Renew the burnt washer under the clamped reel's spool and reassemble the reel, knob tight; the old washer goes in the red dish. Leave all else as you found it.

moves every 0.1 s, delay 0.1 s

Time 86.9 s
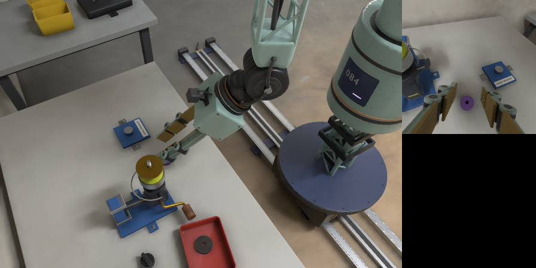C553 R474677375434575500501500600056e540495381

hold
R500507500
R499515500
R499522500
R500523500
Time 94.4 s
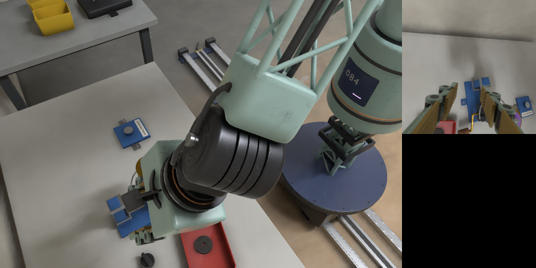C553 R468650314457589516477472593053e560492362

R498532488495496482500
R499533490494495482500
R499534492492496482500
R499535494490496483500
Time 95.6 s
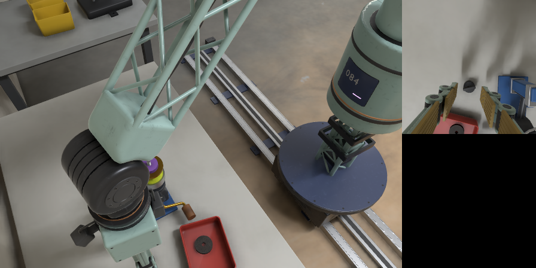C553 R467676306500600500461500592053e536515364

R500509501
R500518501
R500526500
R500525500
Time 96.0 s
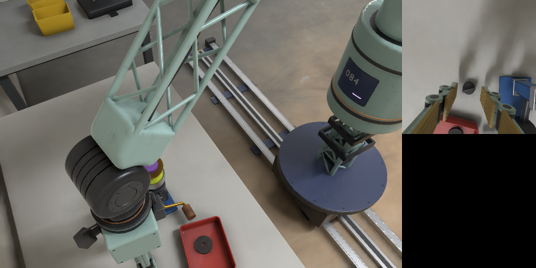C553 R467681306500600500461500592053e535517363

R500518500
R499510500
R500502500
hold
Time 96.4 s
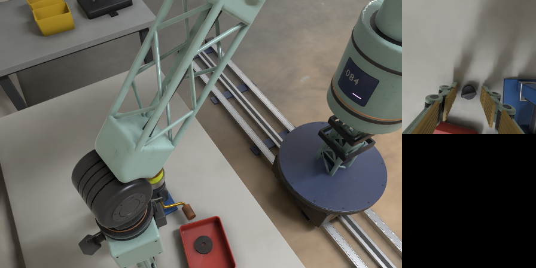C553 R467687306500600500461500592053e533522361

hold
R500499500500500500460
R500500500500500500460
R500500500500500500460
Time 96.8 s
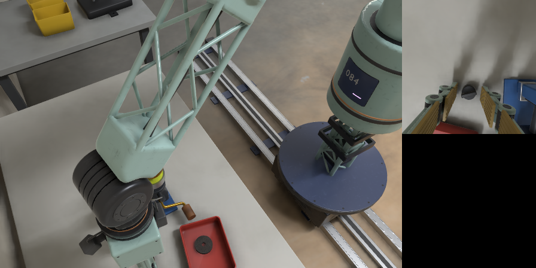C553 R467687306500600500461500592053e533522361

R500500500500500500460
R500500500500500500462
hold
R500499500
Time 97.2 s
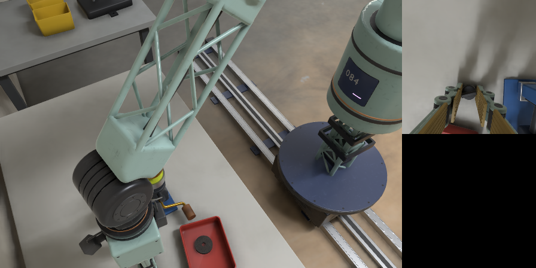C553 R467688306500600500461500592031e533522361

R500493500
R500486500
R500481500
R500482500
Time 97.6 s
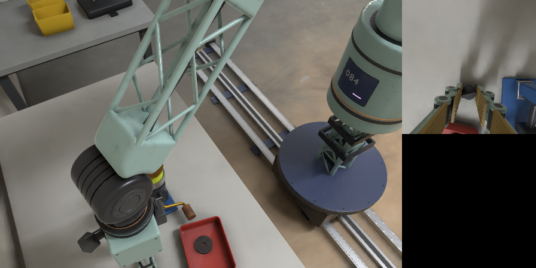C553 R467683306500600500461500592031e534518362

R500489500
hold
hold
hold
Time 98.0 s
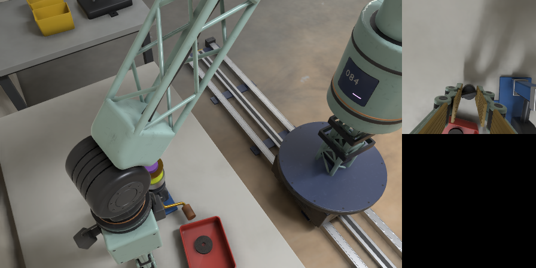C553 R467680306500600500461500592031e535517363

R500492501
R500482502
R501465505500501500500
R501454509
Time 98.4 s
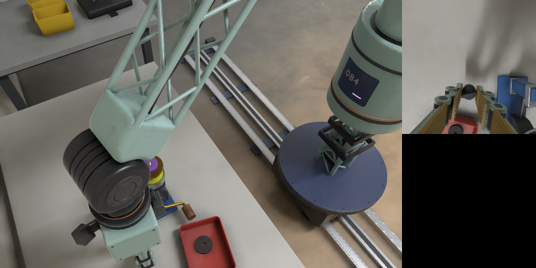C553 R467675307500600500461500592031e536515364

R501447515500501499500
R501446522
R503449529501501498500
R504451533501502499500
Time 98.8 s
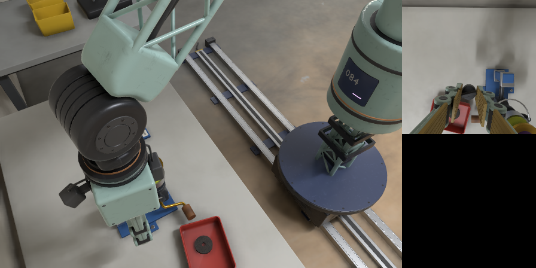C553 R468651316499600499462501593031e543496375

R504456539
R503460543502501499500
R503469545502501498500
R504479544
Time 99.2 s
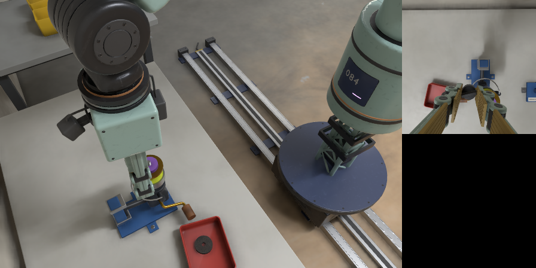C553 R469636330499600498464501593031e549485385

R503494534
R502505521
R500512509
R500512503
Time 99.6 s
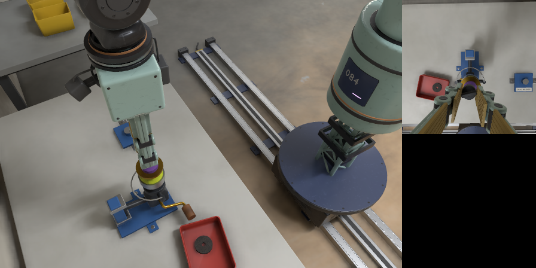C553 R471634342500600499464501593031e551478394

R500510501
R500509500
R500508500
R500507500
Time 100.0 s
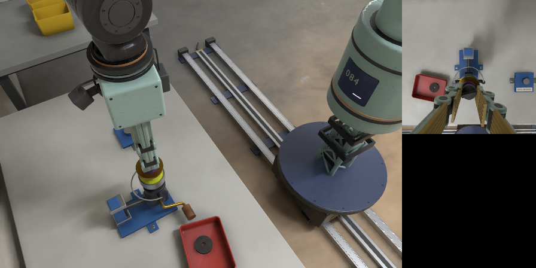C553 R470638342500600500464500593031e549481392

R500504500
R500502500
hold
hold
R500502500500517500500
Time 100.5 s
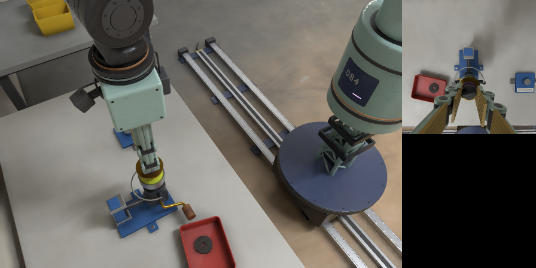C553 R471639342500600500464500593031e548481392

R500502500500535500500
R500502500500544500500
R500502500500544500500
R500502500500543500500
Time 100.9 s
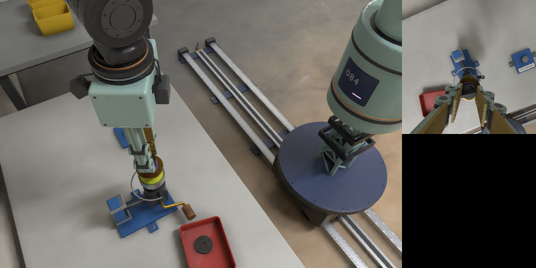C553 R471639342500600500518500598031e548481392

R500502500500543500500
R500502500500544500500
R500502500500544500500
R500502500500544500500
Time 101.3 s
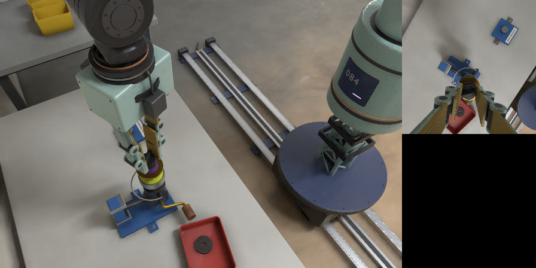C553 R471639343500600500566500575031e548481392

R500502500500544500500
R500502500500544500500
R500502500500544500500
R500502500500543500500
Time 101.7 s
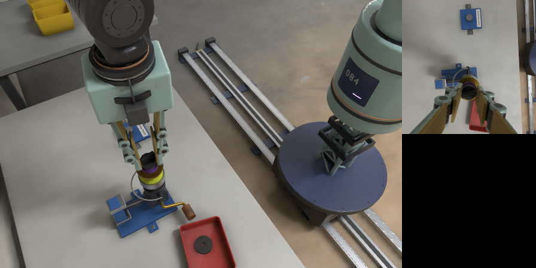C553 R471639343500600500597500522031e548481392

R499502500500544500500
R499502500500544500500
R499502499500544500500
R499502499500544500500
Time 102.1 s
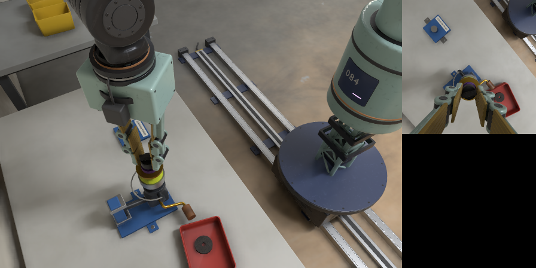C553 R471639343500600500589500454031e549481392

R499502500500544500500
R499502500500544500500
R499502500500544500500
R499502500500544500500
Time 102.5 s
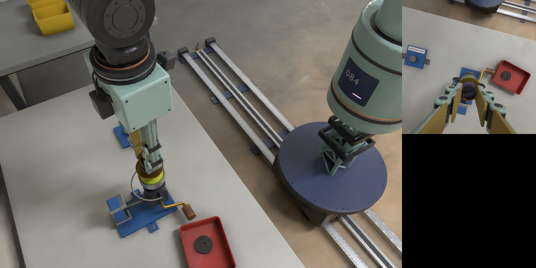C553 R471639342500600500545500411031e549481392

R499502500500543500500
R499502500500544500500
R499502500500544500500
R499502500500544500500
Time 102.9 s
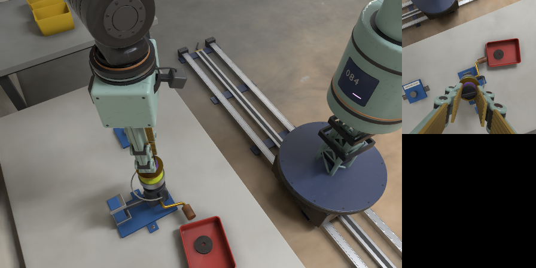C553 R471639342500600500485500401031e549481392

R499501500500543500500
R499501500500544500500
R499501500500544500500
R499501500500544500500
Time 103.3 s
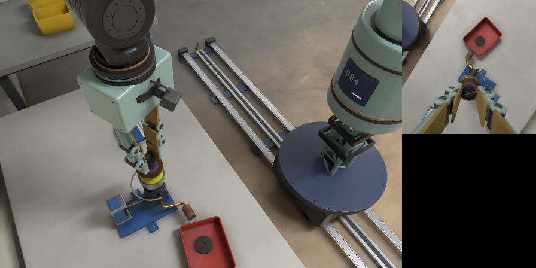C553 R471639342500600500436500423031e549481392

R499501500500543500500
R499501500500543500500
R499501500500544500500
R499501501500544500500
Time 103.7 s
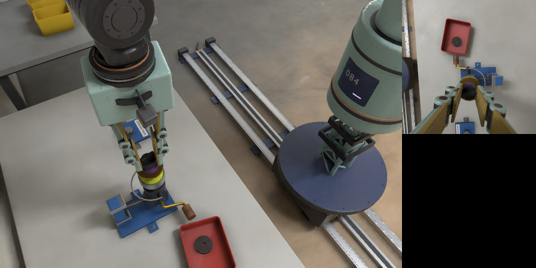C553 R471639342500600500403500474031e548481392

R499501501500544500500
R499501500500544500500
R500501500500544500500
R500501500500544500500
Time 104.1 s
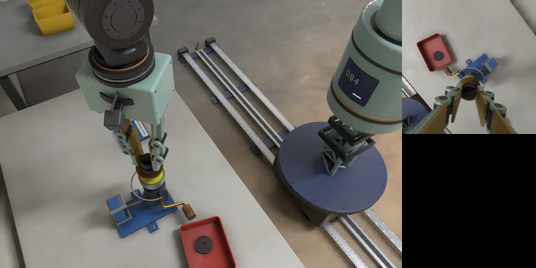C553 R471639342500600500410500543031e548481392

R500501501500539500500
R499501501500522500500
hold
R500501500500501500500
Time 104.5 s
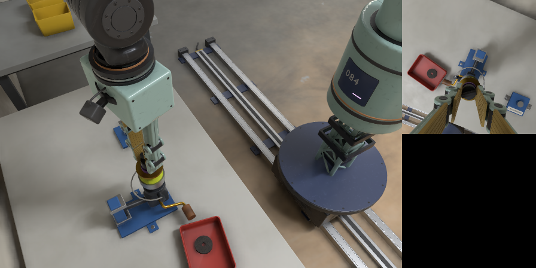C553 R471639342500600500431500572031e548481392

hold
hold
R500501500500499500512
hold
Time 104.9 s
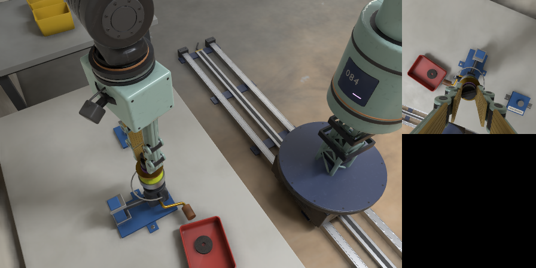C553 R471639342500600500431500572031e548481392

hold
hold
R500500500500495500500
R500500500500480500500
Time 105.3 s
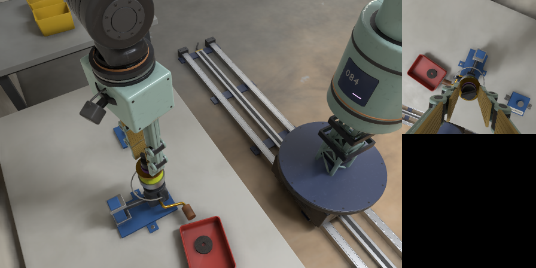C553 R471640342500600500430500572043e548481392

R500500500500464500500
R500500500500457500500
R500500500500457500500
R500500500500457500500
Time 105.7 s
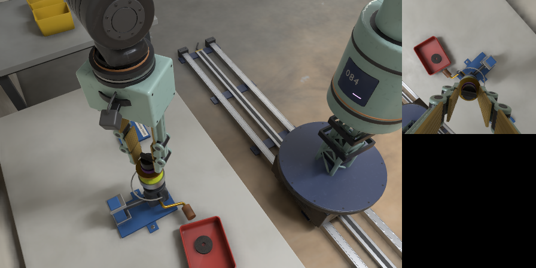C553 R471640342500600500405500530043e548481392

R500500500500456500500
R500500500500456500500
R500500500500457500500
R500500500500457500500
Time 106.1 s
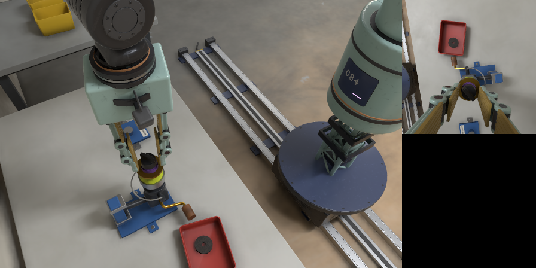C553 R471640342500600500405500468043e548481392

R499500500500457500500
R499500500500456500500
R500500500500457500500
R500500500500457500500
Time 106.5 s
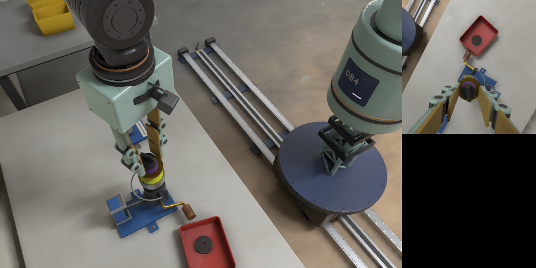C553 R470640342500600500442500418043e548481392

R500499500500457500500
R500499500500457500500
R500500500500457500500
R500501500500456500500
